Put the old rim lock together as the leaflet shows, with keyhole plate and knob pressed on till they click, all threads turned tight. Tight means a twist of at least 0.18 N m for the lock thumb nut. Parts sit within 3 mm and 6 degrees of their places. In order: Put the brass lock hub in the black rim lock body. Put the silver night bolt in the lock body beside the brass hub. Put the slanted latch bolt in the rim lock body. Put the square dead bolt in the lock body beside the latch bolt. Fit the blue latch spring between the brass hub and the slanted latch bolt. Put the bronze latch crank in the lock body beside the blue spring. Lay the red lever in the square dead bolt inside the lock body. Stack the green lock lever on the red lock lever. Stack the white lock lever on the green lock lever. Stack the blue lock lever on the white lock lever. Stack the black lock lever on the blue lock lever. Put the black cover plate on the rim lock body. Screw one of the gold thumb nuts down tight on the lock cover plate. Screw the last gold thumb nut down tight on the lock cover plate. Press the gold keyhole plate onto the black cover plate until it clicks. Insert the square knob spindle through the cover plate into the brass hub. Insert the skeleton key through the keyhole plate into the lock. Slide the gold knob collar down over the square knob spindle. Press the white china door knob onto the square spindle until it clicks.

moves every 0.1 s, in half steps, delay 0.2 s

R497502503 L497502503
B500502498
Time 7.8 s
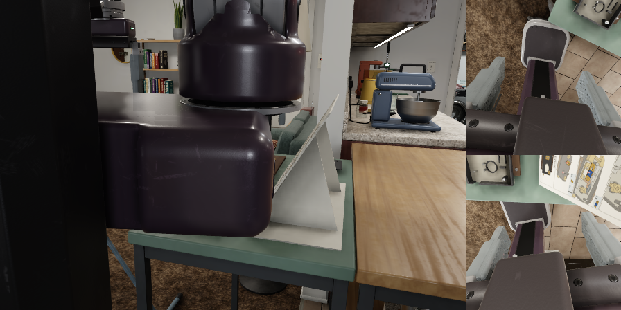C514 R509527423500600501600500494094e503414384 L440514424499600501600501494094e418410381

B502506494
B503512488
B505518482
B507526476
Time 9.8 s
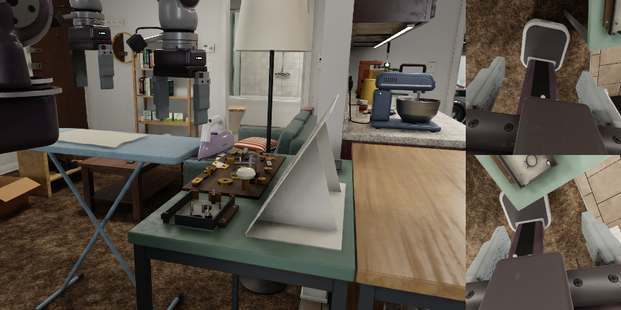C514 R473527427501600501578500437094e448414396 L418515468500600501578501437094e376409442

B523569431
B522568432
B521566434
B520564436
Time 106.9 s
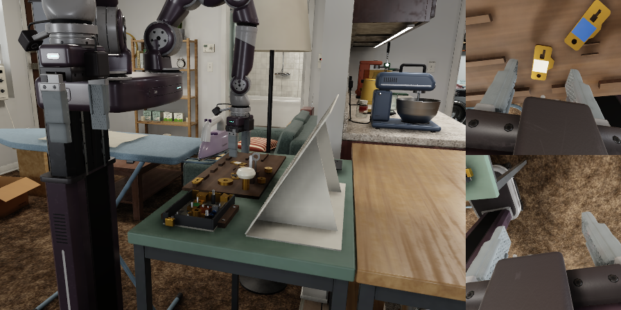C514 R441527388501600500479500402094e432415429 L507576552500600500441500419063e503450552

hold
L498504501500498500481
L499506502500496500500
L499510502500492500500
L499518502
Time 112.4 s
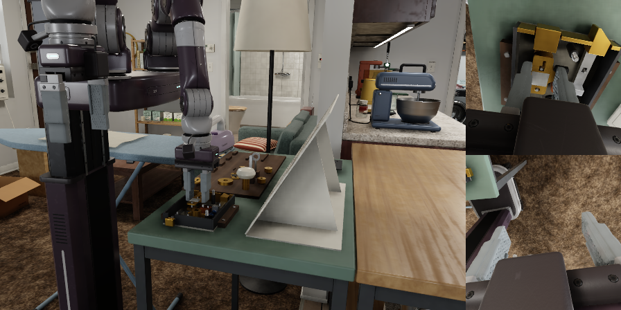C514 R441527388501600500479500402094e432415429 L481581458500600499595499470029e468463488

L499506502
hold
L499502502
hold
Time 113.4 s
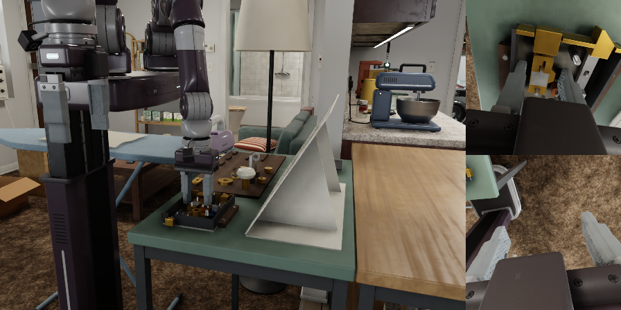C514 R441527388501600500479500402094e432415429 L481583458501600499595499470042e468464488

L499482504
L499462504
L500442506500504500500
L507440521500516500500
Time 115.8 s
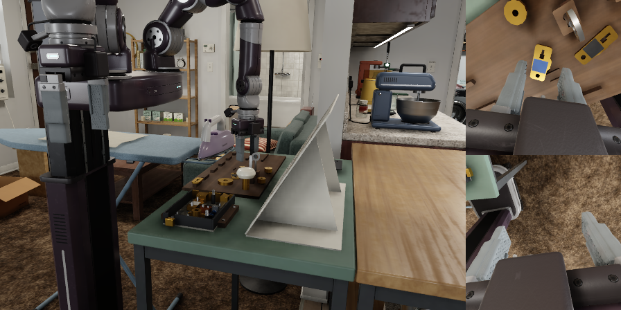C514 R441527388501600500479500402094e432415429 L513575534500600500416500446042e505450536

L499502504500486500500
L499502504500468500500
L499502504500450500500
L497502503500430500500
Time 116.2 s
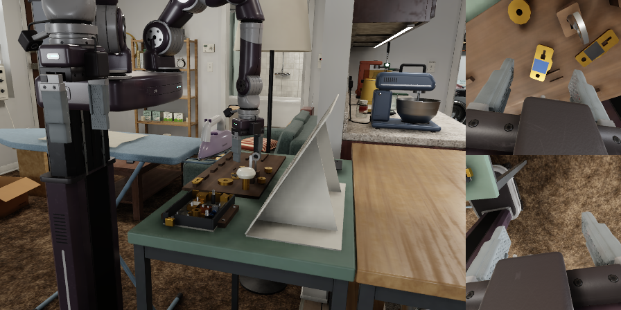C514 R441527388501600500479500402094e432415429 L513575534500600500420500440072e505450536

L499502504500416500500
L498502506500408500500
L496504505500406500500
L498506506500406500500
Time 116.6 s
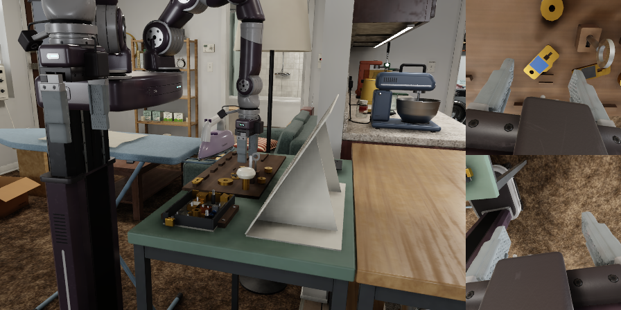C514 R441527388501600500479500402094e432415429 L513575534500600500463500407072e505449536

L498510506500412500500
L498520506500426500500
Re499500504 L499530504500440500500e513522498
L499534504500462500500e518526497
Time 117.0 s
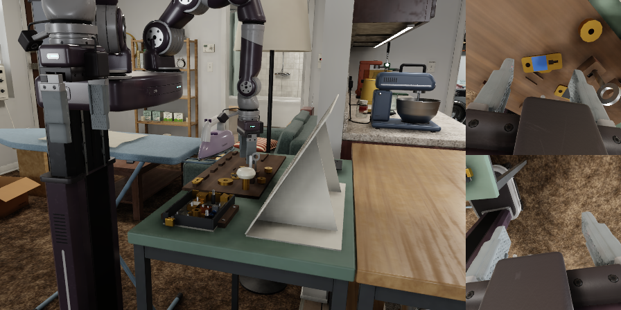C514 R441527388501600500479500402094e432415429 L513576535500600500529500404072e506450536

L499532504498480499500
L498524501499492498500
L498514501
L498506501500500500500
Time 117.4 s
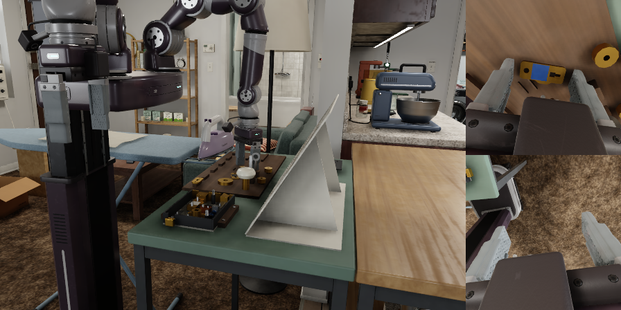C514 R441527388501600500479500402094e432415429 L513583535500600500552500415072e509456535

hold
hold
L499502502500500500460
L499502502500500500460
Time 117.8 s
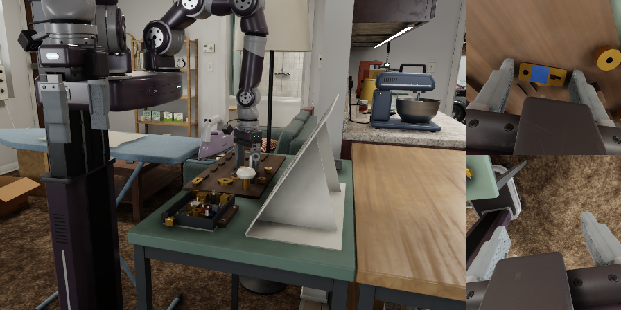C514 R441527388501600500479500402094e432415429 L513584535500600500552500415072e510458535

L499502502500500500460
L499502504500500500490
L499502504500500500490
L498502501500500500490
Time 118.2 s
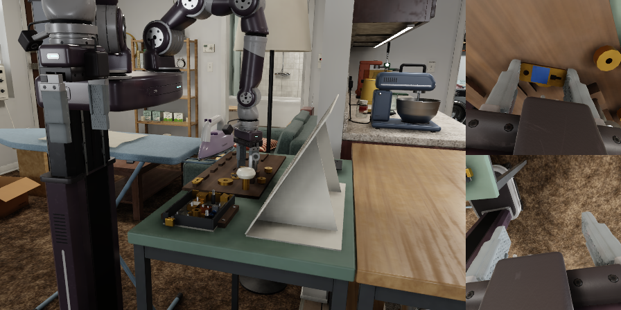C514 R441527388501600500479500402094e432415429 L513584535500600500552500415056e510458535

hold
hold
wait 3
L499492502
L499482502
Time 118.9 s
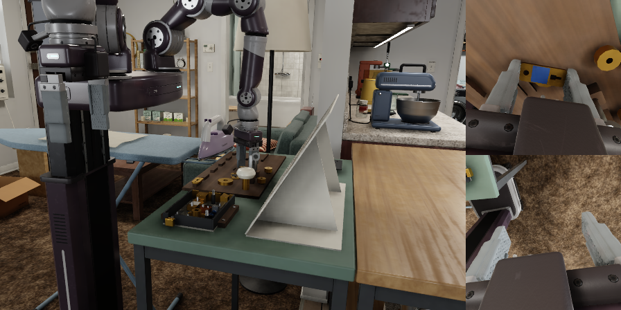C514 R441527388501600500479500402094e432415429 L513584535500600500552501415056e510458535

L499482504
L499490502
L509496505
L519500507
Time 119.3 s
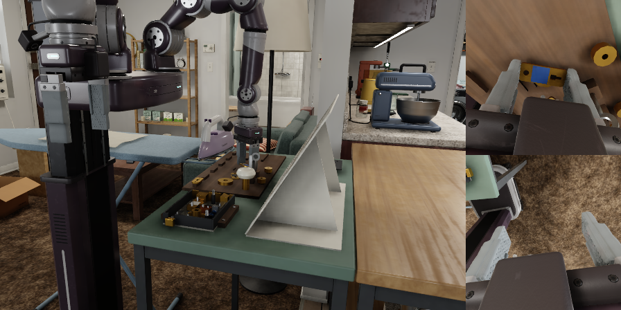C514 R441527388501600500479500402094e432415429 L513581535500600500552500415056e509455535

L517504507
L510508503
L503514503
L499518502
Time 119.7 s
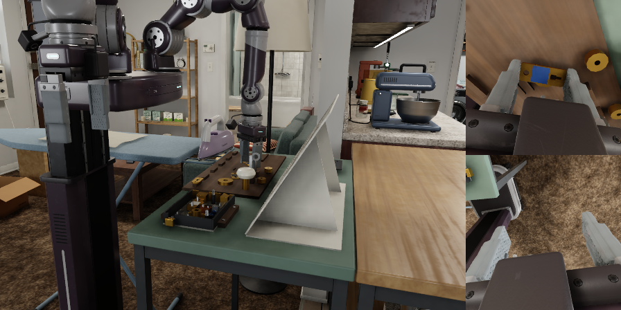C514 R441527388501600500479500402094e432415429 L516580536499600500552501415056e509455537

L498516501
L499512502
hold
hold
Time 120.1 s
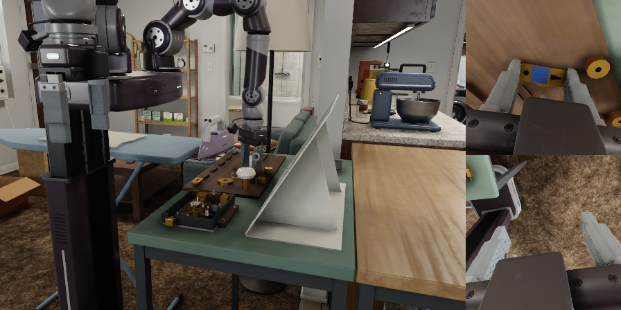C514 R441527388501600500479500402094e432415429 L516583536500600501552501415056e511457537

hold
L498502501498500499510
L498502501498500499507
hold
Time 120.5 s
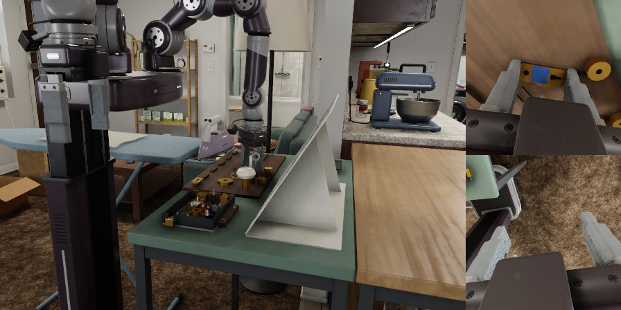C514 R441527388501600500479500402094e432415429 L516584536500600500552501415056e511458537

hold
L499500502
L499494502
L499486502500504500500
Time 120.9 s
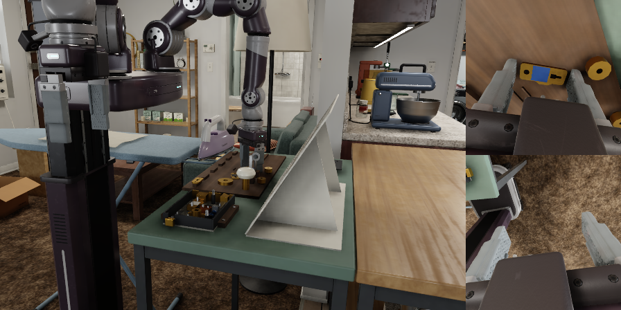C514 R441527388501600500479500402094e432415429 L516584536500600500552500415066e511458537

L499476502500510500500
Re498498506 L498470501500522500500e494464500
L498472501500540500500e494466500
L498480501500560500500e489474501
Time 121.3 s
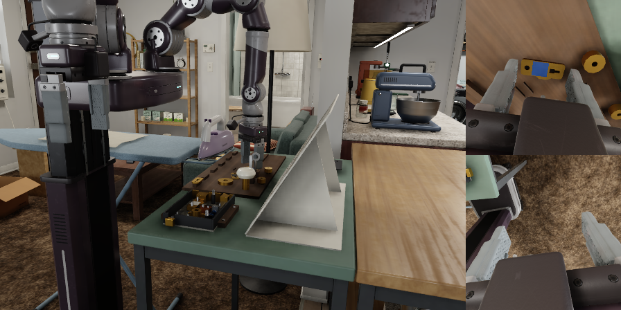C514 R441527388501600500479500402094e432415429 L517580536500600500548500412063e510455537

L498490501500578500500
L498498499500588500500
L498502499500594500500
L498502499500596500500
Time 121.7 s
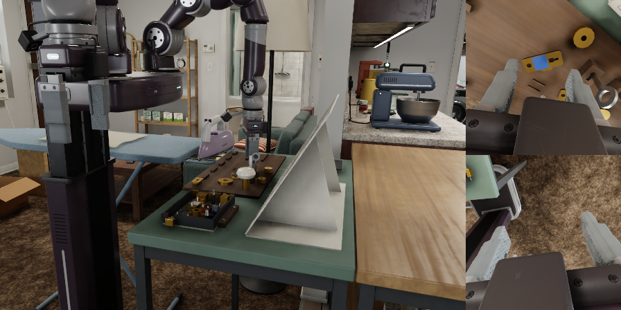C514 R441527388501600500479500402094e432416430 L516576535500600500502500400063e508450537

L498502501500594500500
L499502502500584500500
L499502502500570500500
L498502501500550500500
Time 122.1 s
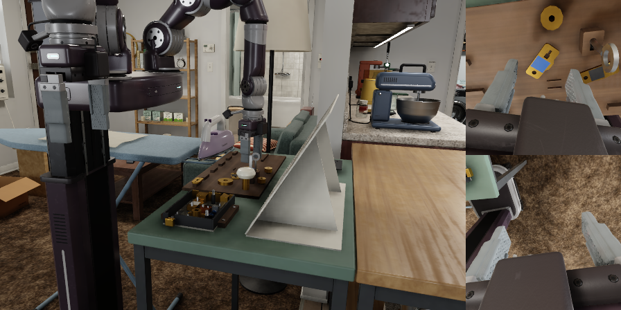C514 R441527388501600500479500402094e432415430 L516576535500600500437500422063e508450537

L496502501500530500500
L498502501500514500500
hold
hold
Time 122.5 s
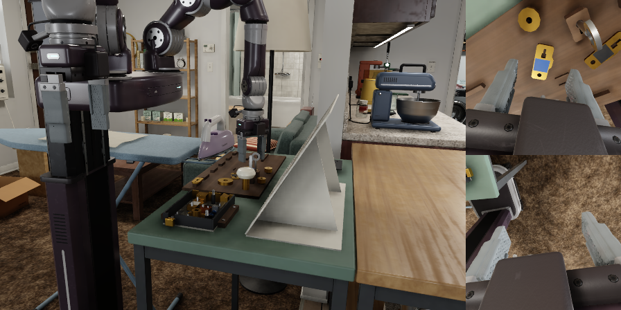C514 R441527388501600500479500402094e432415430 L516576535500600500415500447063e508450537

hold
hold
hold
L495502503
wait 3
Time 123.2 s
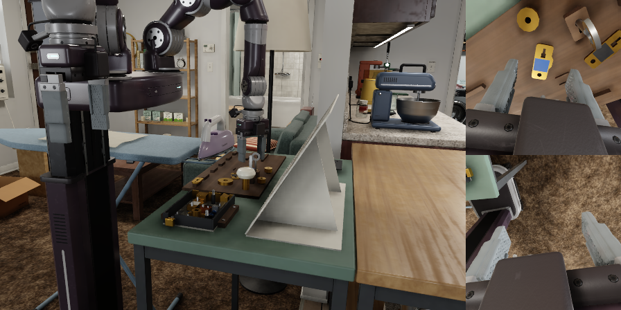C514 R441527388501600500479500402094e431415430 L516576535500600500415500448063e508450537

L499506502500500500478
L502508501
L500512500
L498518501
L499524502
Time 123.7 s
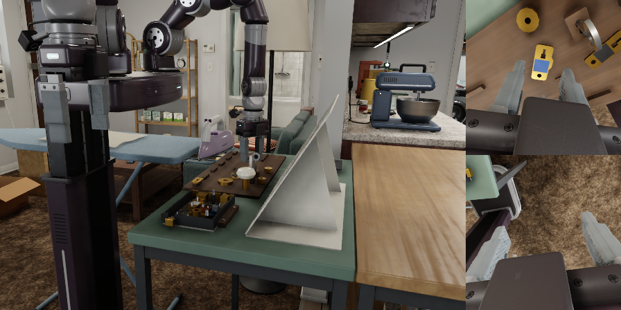C514 R441527388501600500479500402094e432415430 L517576535500600500415500448041e508451537

L499528504
L497528503
L498522501
L498514501
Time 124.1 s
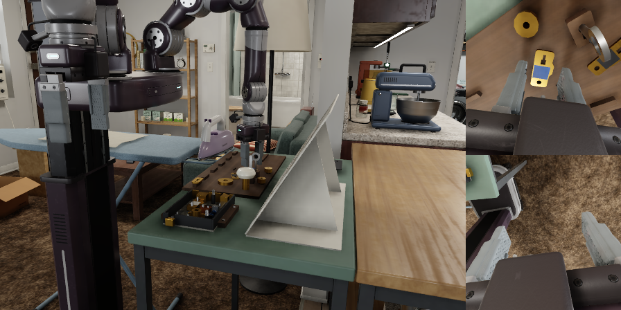C514 R441527388501600500479500402094e431415430 L517581535499600500415500448041e508455537

L499508502
L499504502
hold
hold
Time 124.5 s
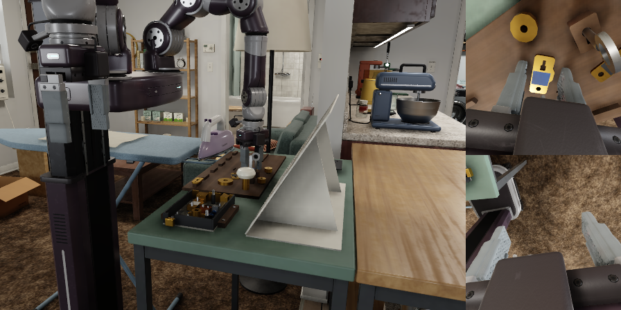C514 R441527388501600500479500402094e431415430 L517584535500600500415500448041e508458537

L498502501498500499460
L498502501498500499460
L499502504500500500467
hold
